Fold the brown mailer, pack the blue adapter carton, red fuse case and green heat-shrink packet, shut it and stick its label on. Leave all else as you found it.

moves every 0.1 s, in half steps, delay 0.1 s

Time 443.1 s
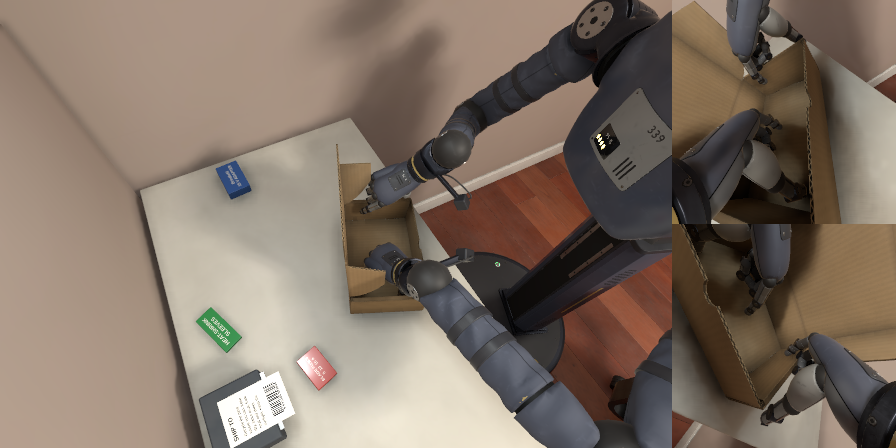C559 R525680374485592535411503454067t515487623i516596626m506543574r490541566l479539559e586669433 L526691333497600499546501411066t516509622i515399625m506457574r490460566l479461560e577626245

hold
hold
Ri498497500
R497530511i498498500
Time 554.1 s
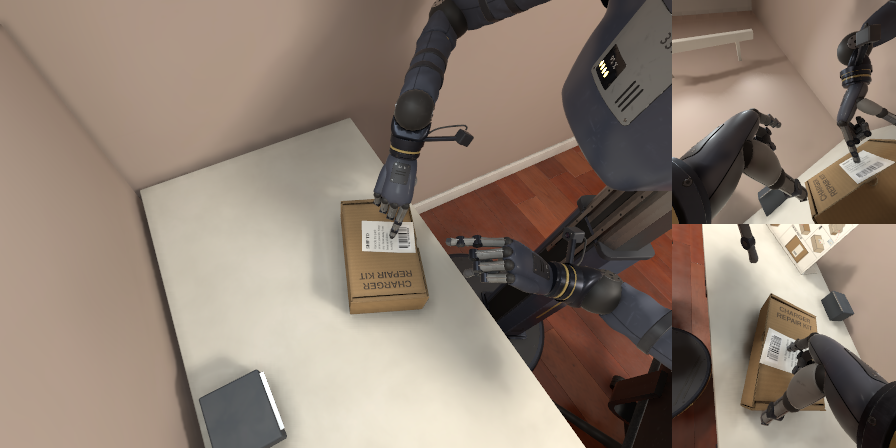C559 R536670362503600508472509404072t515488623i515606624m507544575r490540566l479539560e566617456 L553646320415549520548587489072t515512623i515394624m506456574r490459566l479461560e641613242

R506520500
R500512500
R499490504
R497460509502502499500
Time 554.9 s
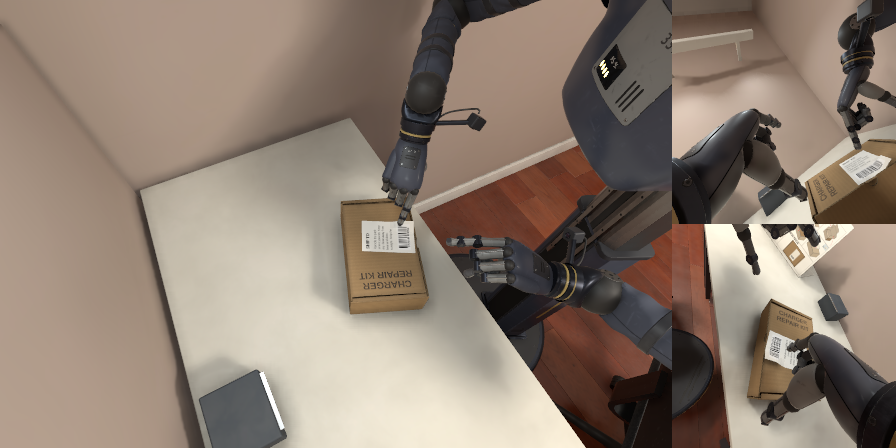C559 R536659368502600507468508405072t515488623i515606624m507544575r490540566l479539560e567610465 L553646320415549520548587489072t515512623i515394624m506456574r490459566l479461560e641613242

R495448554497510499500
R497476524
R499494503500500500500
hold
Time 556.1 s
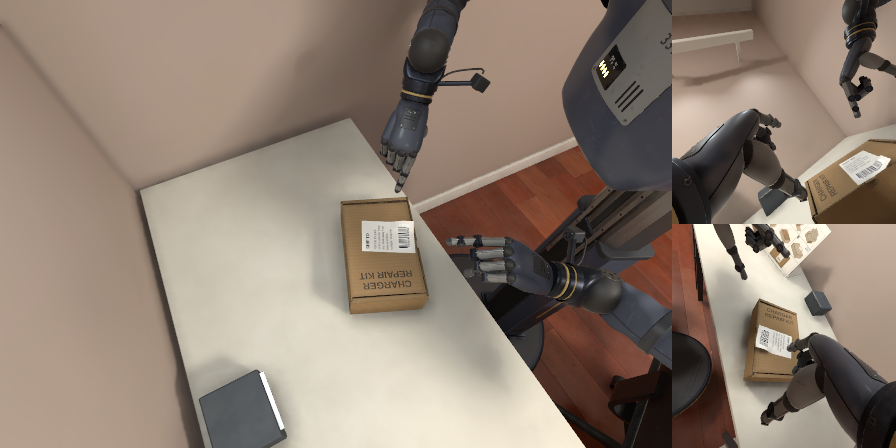C559 R536650376503600505464506407072t515488623i515606624m507544575r490540566l479539560e569605471 L553646320415549520548587489072t515512623i515394624m506456574r490459566l479461560e641613242

hold
hold
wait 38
R512526485502496499500
R522554470504490499500
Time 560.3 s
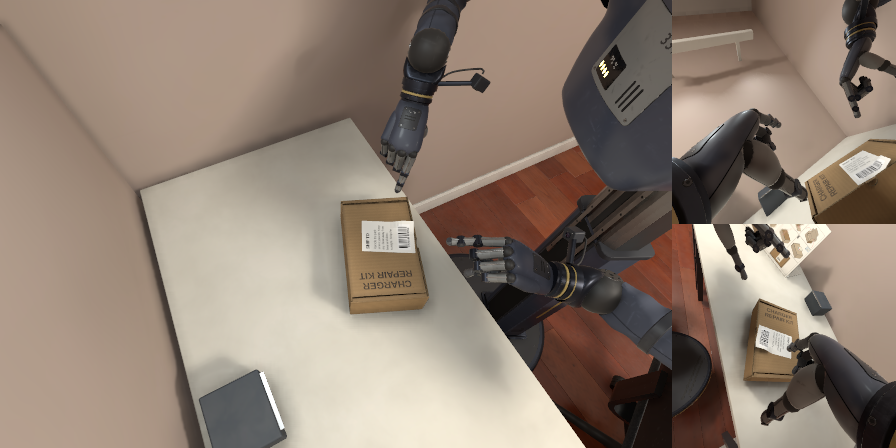C559 R537652375503600506465506407072t515488623i515606624m507544575r490540566l479539560e569606470 L553646320415549520548587489072t515512623i515394624m506456574r490459566l479461560e641613242

R526562464504488499500
R523560467504488499500
R515556480
R506550494
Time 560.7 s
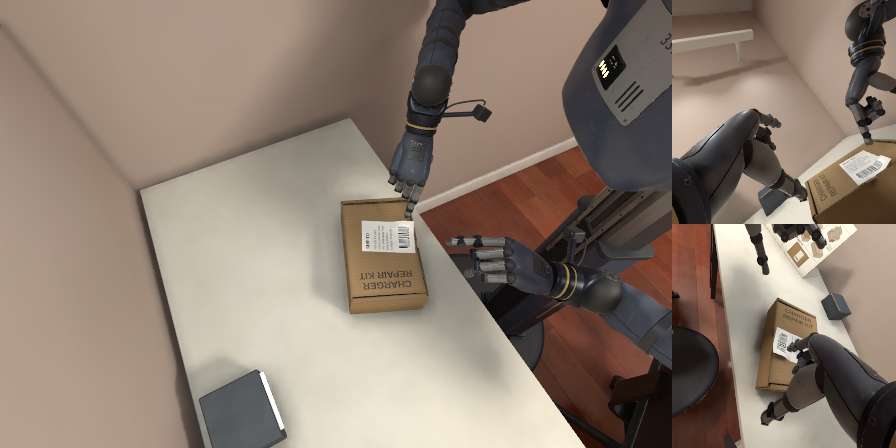C559 R541664369504600509472509404072t515488623i515606624m507544575r490540566l479539560e569612465 L553646320415549520548587489072t515512623i515394624m506456574r490459566l479461560e641613242

R503542501
R501534502
R500520500
hold
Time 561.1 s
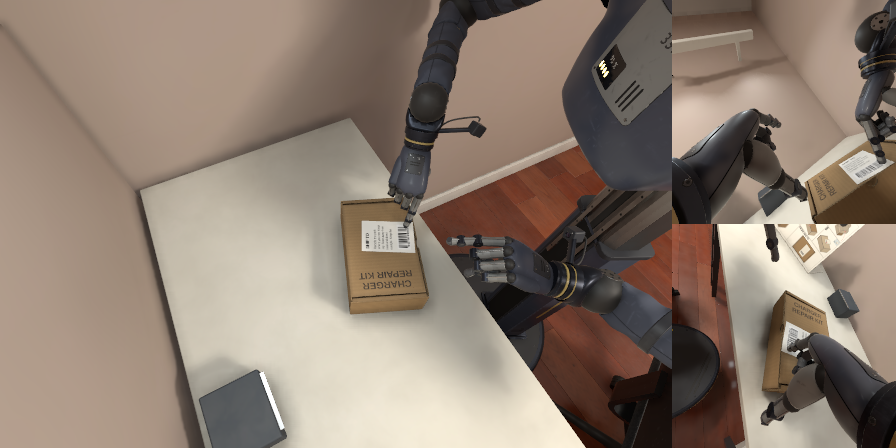C559 R541672369503600508472508404072t515488623i515606624m507544575r490540566l479539560e571615463 L553646320415549520548587489072t515512623i515394624m506456574r490459566l479461560e641613242

hold
R498504501
R494492502i501500500
R485482501
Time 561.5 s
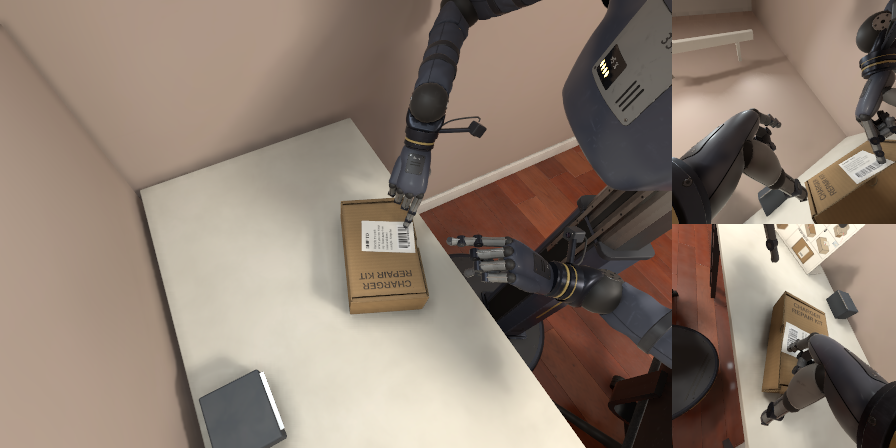C559 R541671369503600508472508404072t515488623i515606624m507544575r490540566l479539560e571615464 L553646320415549520548587489072t515512623i515394624m506456574r490459566l479461560e641613242

R458484499i501500500
R435496501
R449512500i499500500
R481522500i499500500
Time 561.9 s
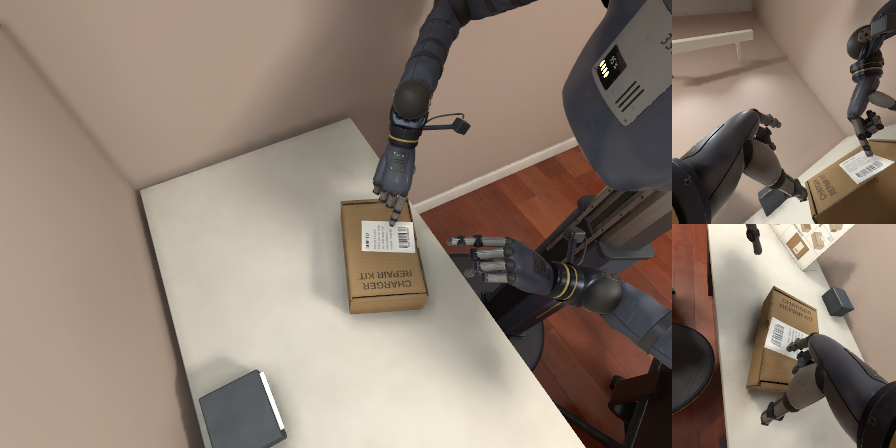C559 R531671369503600509472509404072t515488623i516606624m507544575r490540566l479539560e566614461 L553646320415549520548587489072t515512623i515394624m506456574r490459566l479461560e641613242

R498516501
hold
R496492501
R485480501
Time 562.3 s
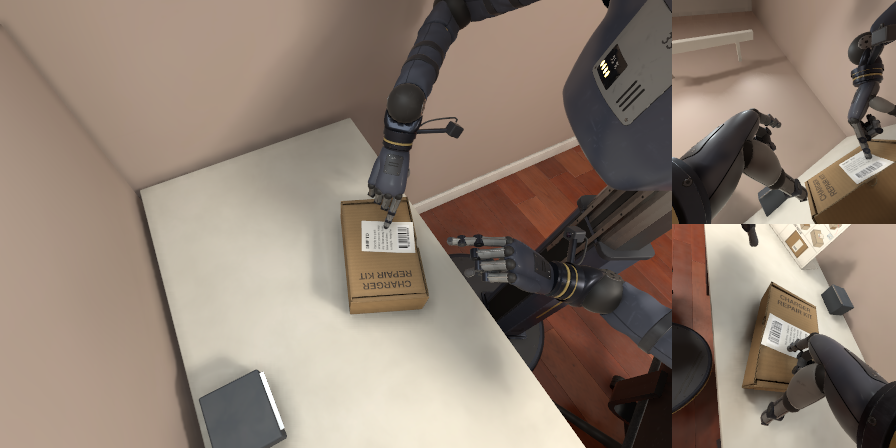C559 R530671369503600508472509404072t515488623i515606623m507544575r490540566l479539560e566614461 L553646320415549520548587489072t515512623i515394624m506456574r490459566l479461560e641613242

R456484500
R435496501
R452512501
R482522502
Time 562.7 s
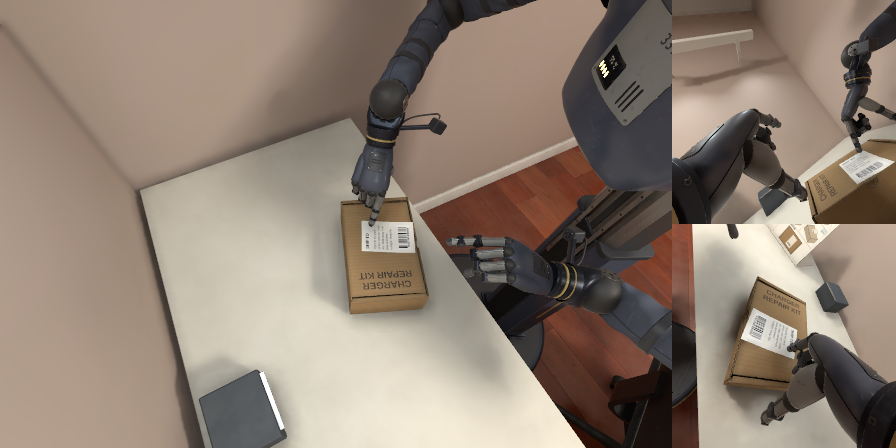C559 R520670369503600509472509404072t515488623i515606624m507544575r490540566l479539560e561613457 L553646320415549520548587489072t515512623i515394624m506456574r490459566l479461560e641613242

R499518503
R501508502
R501494496
R500482487
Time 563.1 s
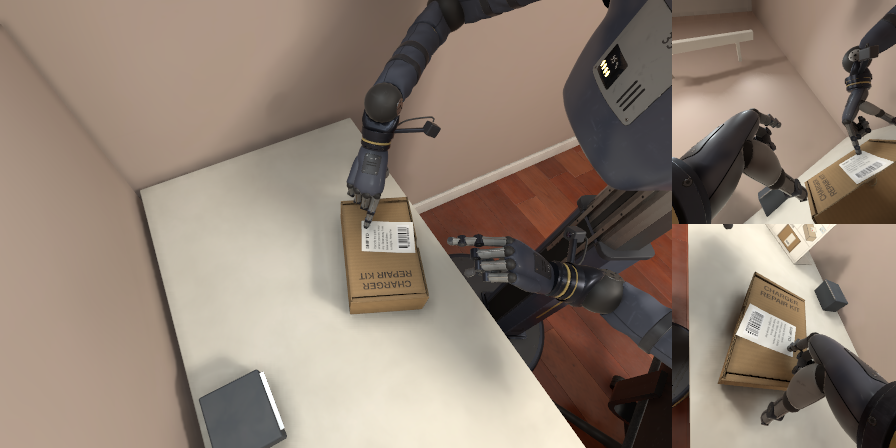C559 R520671369503600508472508404072t515488623i515606624m507544575r490540566l479539560e561613457 L553646320415549520548587489072t515512623i515394624m506456574r490459566l479461560e641613242

R498484469
R499494452
R501500445
R499502448
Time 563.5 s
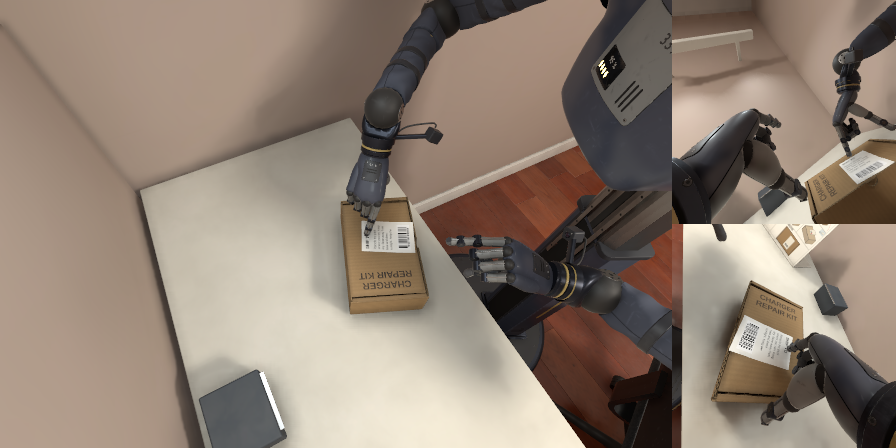C559 R519669360503600508472509404072t515488623i515606624m507544575r490540566l479539560e557615450 L553646320415549520548587489072t515512623i515394624m506456574r490459566l479461560e641613242

R499514466
R500522487
R500516500
R501508504
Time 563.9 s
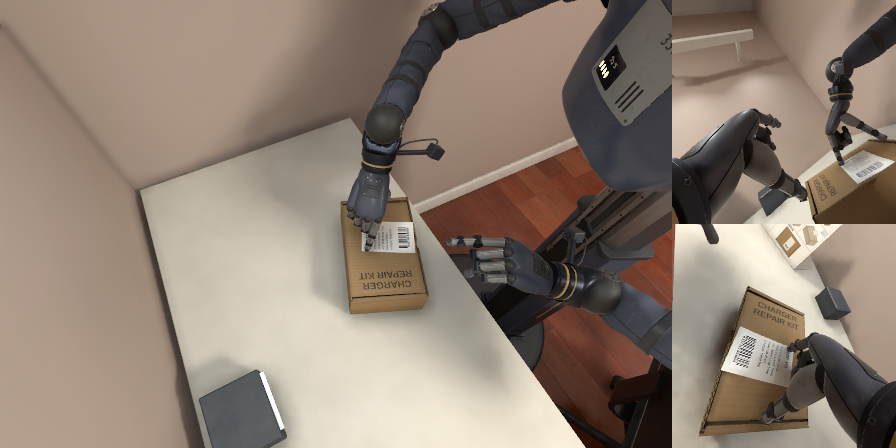C559 R519672355503600508472508404072t515488623i515606624m507544575r490540566l479539560e557617446 L553646320415549520548587489072t515512623i515394624m506456574r490459566l479461560e641613242

R505496503i501500500
R513482500e496490508
R542484499e507496515
R567496499
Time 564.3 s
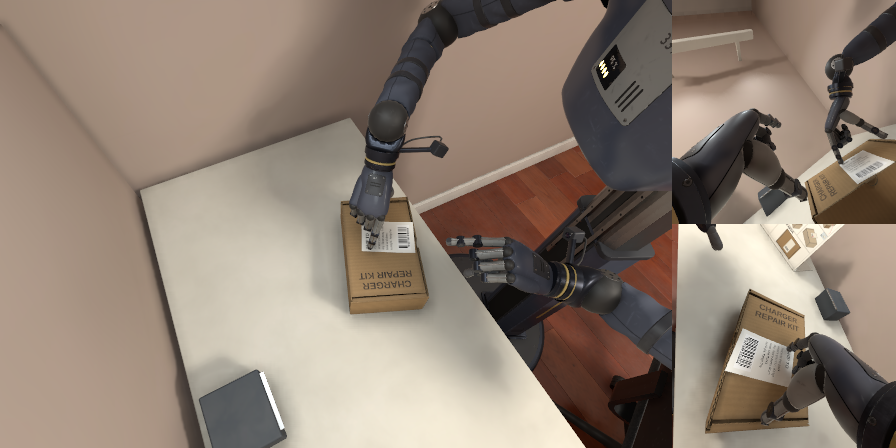C559 R523669355503600508472509404072t515488623i516606624m507544575r490540566l479539560e557616448 L553646320415549520548587489072t515512623i515394624m506456574r490459566l479461560e641613242

R553514501
R522522501
R502518499
R497506499
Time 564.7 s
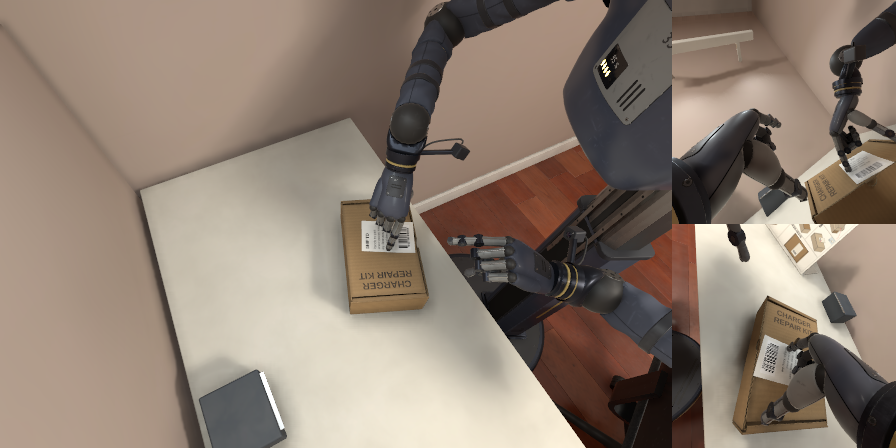C559 R530672355503600508472508404071t515488623i515605624m507544575r490540566l479539560e561618449 L553646320415549520548587489072t515512623i515394624m506456574r490459566l479461560e641613242

R502494499i500501500
R513482500
R542482499
R567494499
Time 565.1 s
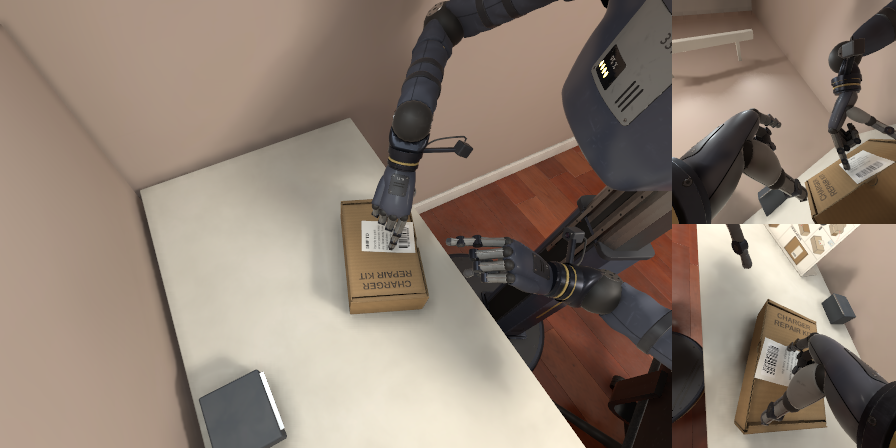C559 R534669355503600508472509404072t515488623i516606624m507544575r490540566l479539560e562619450 L553646320415549520548587489072t515512623i515394624m506456574r490459566l479461560e641613242

R552512499
R521524499
R502518499
R496502501
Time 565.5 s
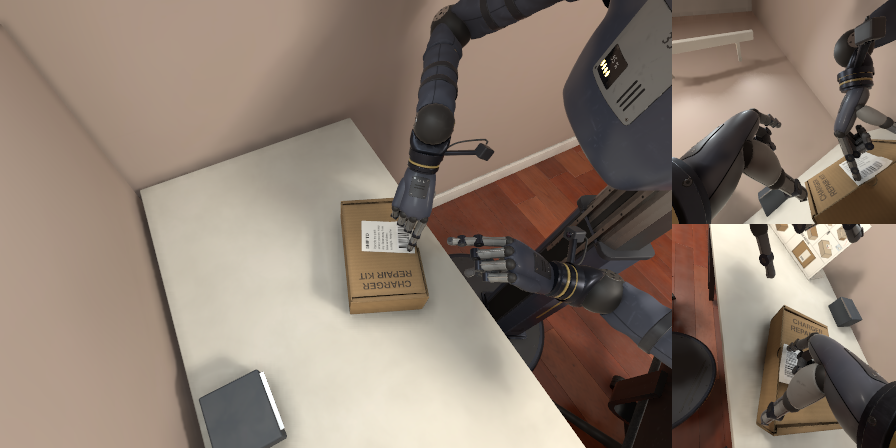C559 R541672354503600508472509404072t515488623i515606624m507544575r490540566l479539560e565621451 L553646320415549520548587489072t515512623i515394624m506456574r490459566l479461560e641613242

R496478508
R496454514
R494442525498504501500
R490444541498506501500
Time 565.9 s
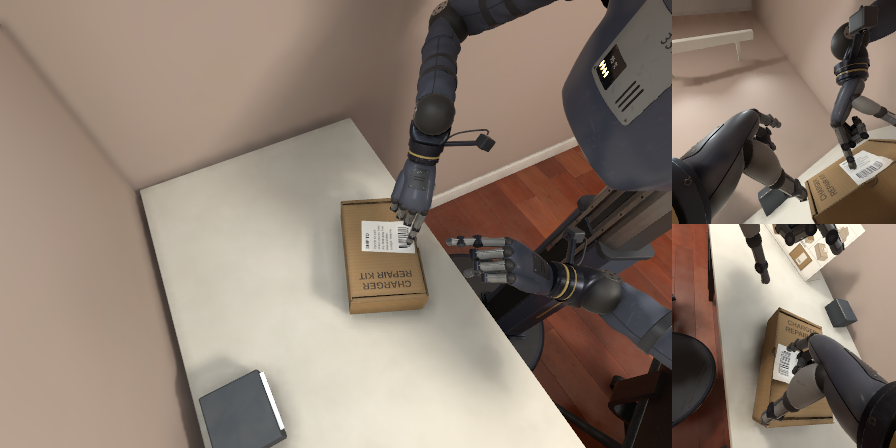C559 R540664358503600508471508405072t515488623i516606624m507544575r490540566l479539560e564618455 L553646320415549520548587489072t515512623i515394624m506456574r490459566l479461560e641613242

R485446556498506501500
R482448565498506501500
R481450570498508501500
R483452564498508501500
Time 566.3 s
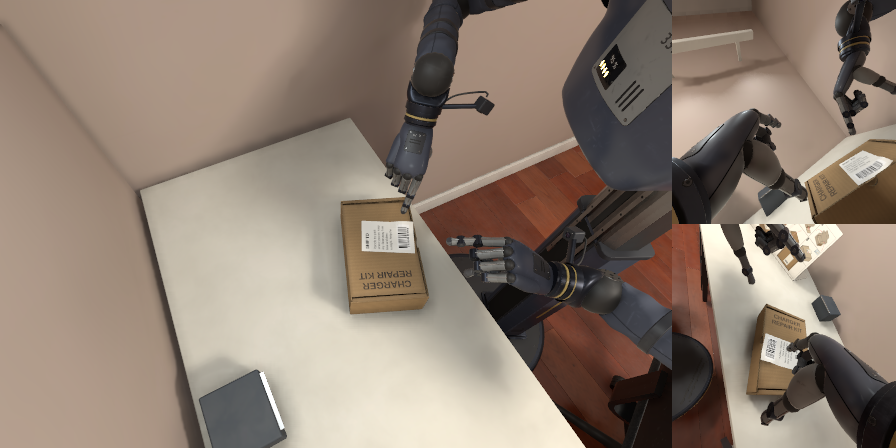C559 R537654369502600506466507406072t515488623i516606624m507544575r490540566l479539560e566611464 L553646320415549520548587489072t515512623i515394624m506456574r490459566l479461560e641613242

R492470539
R497490511
R498500501
hold
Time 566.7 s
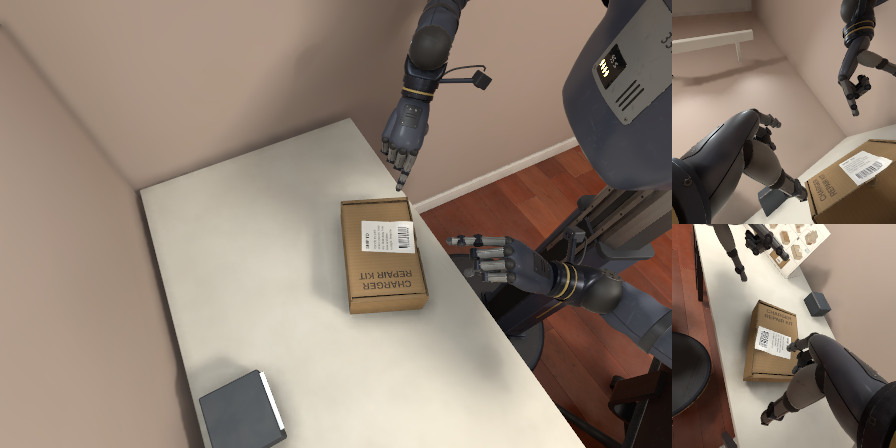C559 R536649376502600505464506407072t515488623i516606624m507544575r490540566l479539560e569605471 L553646320415549520548587489072t515512623i515394624m506456574r490459566l479461560e641613242

hold
hold
hold
hold
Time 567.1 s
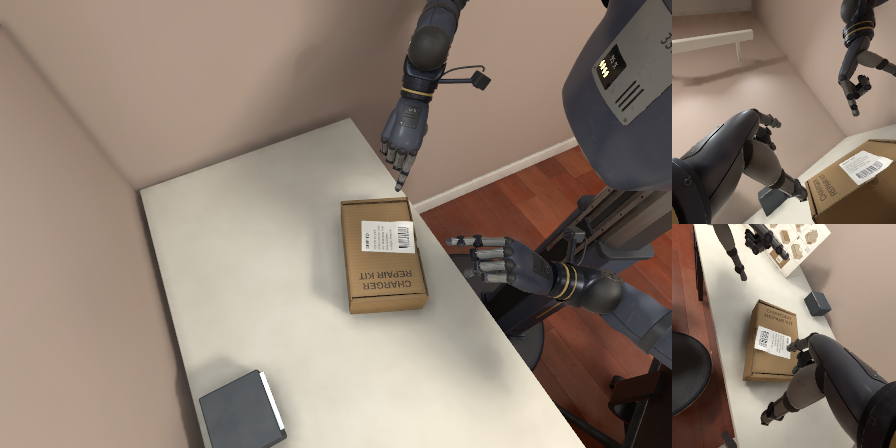C559 R535649376502600505464506407072t515488623i516606624m507544575r490540566l479539560e569605471 L553646320415549520548587489072t515512623i515394624m506456574r490459566l479461560e641613242

hold
hold
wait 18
R506530487502496499500
R511558475504490499500
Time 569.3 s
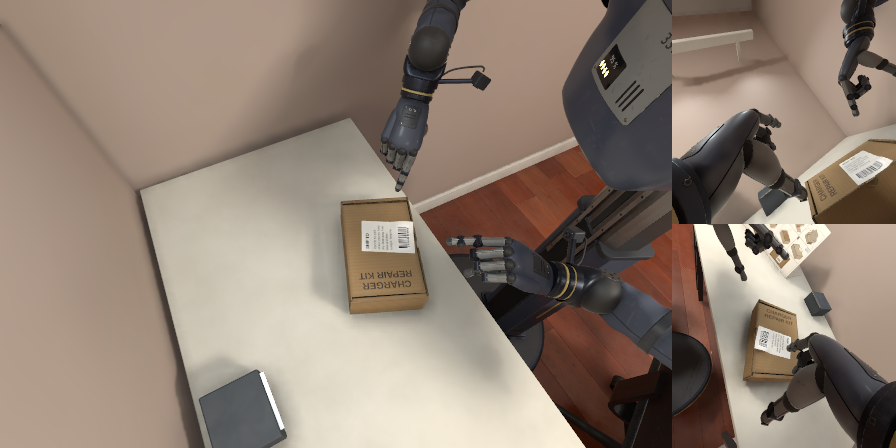C559 R536651375502600506465507407072t515488623i516606624m507544575r490540566l479539560e569606470 L553646320415549520548587489072t515512623i515394624m506456574r490459566l479461560e641613242

R511568471504488499500
R510566473504490499500
R507558483502494499500
R503550495
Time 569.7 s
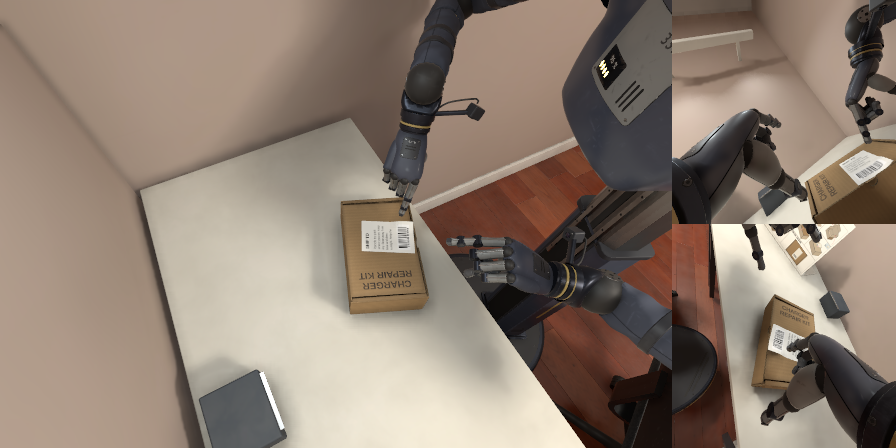C559 R538665370503600509472510404072t515488623i516606624m507544575r490540566l479539560e569613464 L553646320415549520548587489072t515512623i515394624m506456574r490459566l479461560e641613242

R501536502e504506499
R501524502
R498520501
R500520500
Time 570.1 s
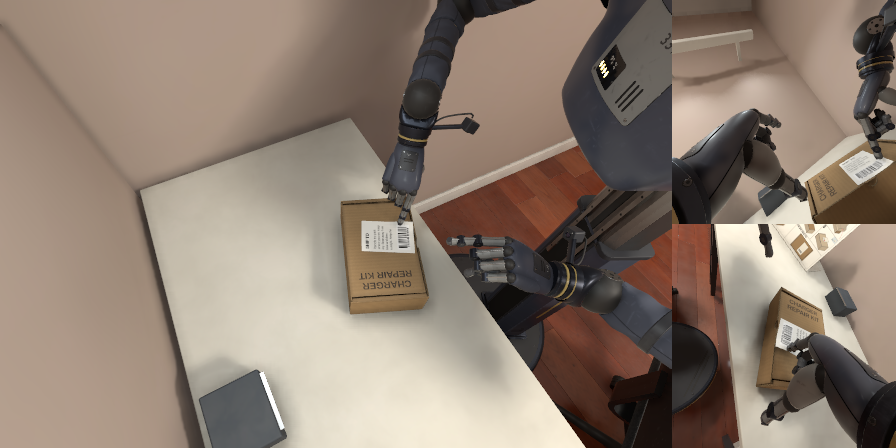C559 R538672370503600508472509404072t515488623i515606624m507544575r490540566l479539560e569614464 L553646320415549520548587489072t515512623i515394624m506456574r490459566l479461560e641613242

hold
R501510502
hold
hold
hold
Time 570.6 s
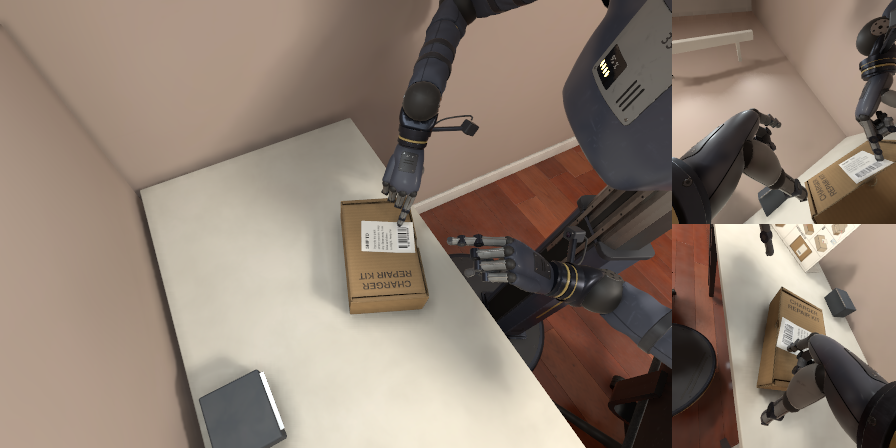C559 R538672370502600507472507404072t515488623i515606624m507544575r490540566l479539560e570614464 L553646320415549520548587489072t515512623i515394624m506456574r490459566l479461560e641613242

hold
hold
hold
hold
Ri501500500
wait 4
Ri501499500
hold
hold
Ri501498501
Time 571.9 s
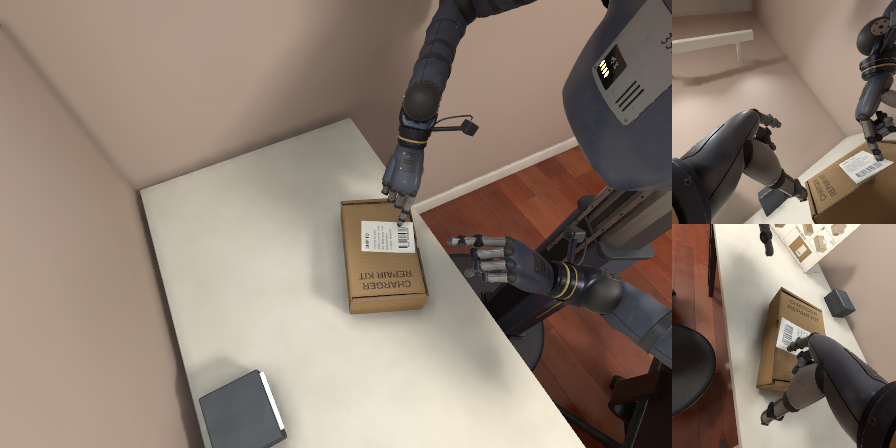C559 R538672370502600507472507404072t515488623i515606623m507544575r490540566l479539560e570614464 L553646320415549520548587489072t515512623i515394624m506456574r490459566l479461560e641613242

Ri501499501
Ri501498501
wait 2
Ri501497501
Ri501496501
Ri501495501
